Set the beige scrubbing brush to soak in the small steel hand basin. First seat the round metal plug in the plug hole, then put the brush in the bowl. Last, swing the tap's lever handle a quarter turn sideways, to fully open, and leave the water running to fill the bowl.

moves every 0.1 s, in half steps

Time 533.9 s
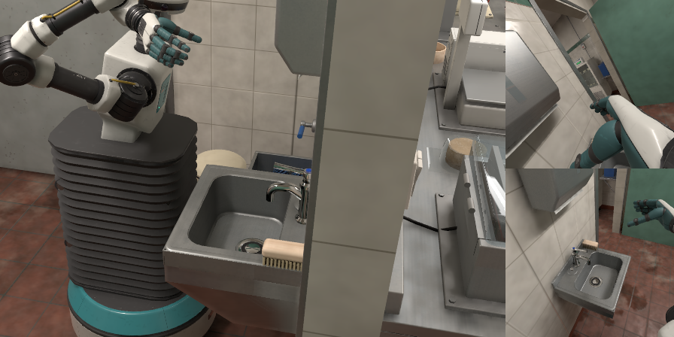C533 R468633583592533479482488402096t515488623i521606624m504606625r487607622l472604602e358653606

R501496504
hold
Ri501500500r500489501l500498501
Ri502500500m501500500r500458494l502476507
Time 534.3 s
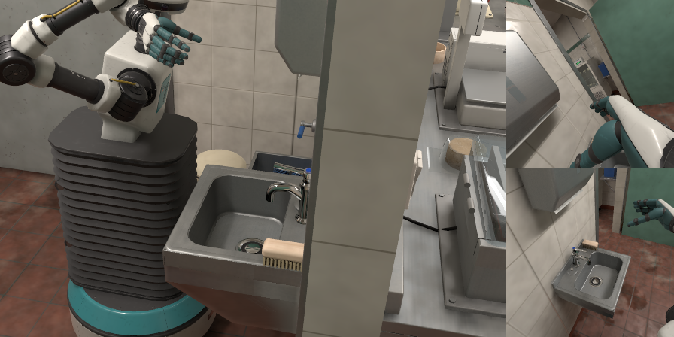C533 R468633583592533479482488402096t515488623i522605624m504606625r487600622l472602603e358653606

Rm502500500r502437467l506446496
Rm502500500r503449447l507439468
Ri501500500r502476456l505461455
Rr501496479l501489465
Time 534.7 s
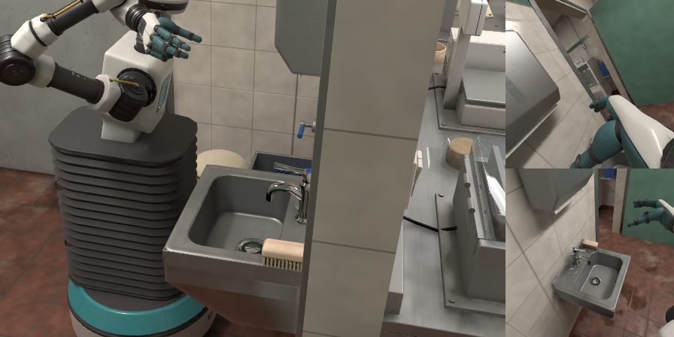C533 R468633583592533479482488402096t515488623i523605624m506606625r490540572l479538570e358653606

Rl500501483
Rt500501500i500499500m500499500r500501495
R503500504498498502500t500512501i500485501m500488500r500501496l501500497
R505502503497496505500i500485501
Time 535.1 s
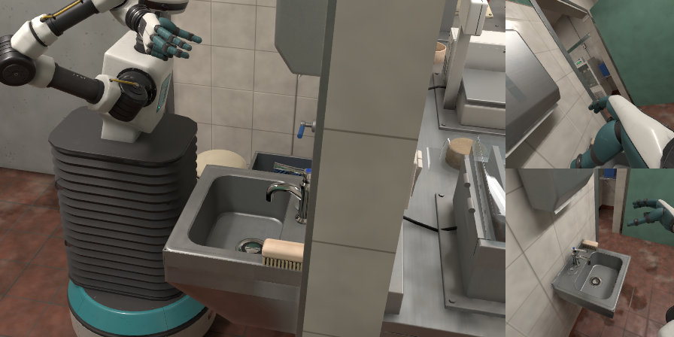C533 R468633583592534480483487402088t515494624i524596626m506600625r490540567l479539560e358653606

R511506502492490510500t500514501i500487500m500488500
R517510503486486515500t500512500i500489500m500488500
R523514504483480519500t500513500i500488500m500488500
R525518506480478522500t500513500i500488500m500488500
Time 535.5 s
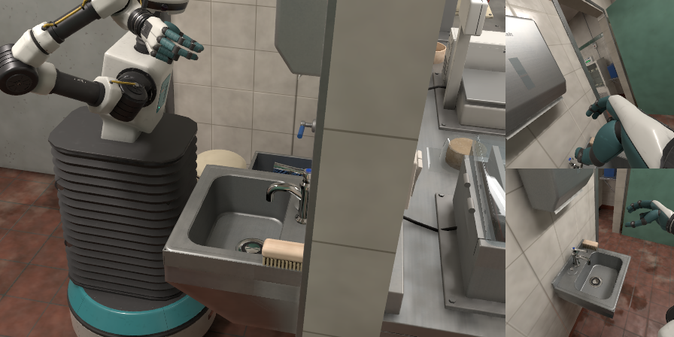C533 R471636584590542486496477403058t515510624i524581625m506585625r490540566l479539560e360657600

R528518507480476522500t500512500i500488500m500488500
R530520509478476524500t500510500i500495500m500488500
R532520510480474524500t500508500i500495500m500495500
R535522514480474524500t500502500i500497500m500495500
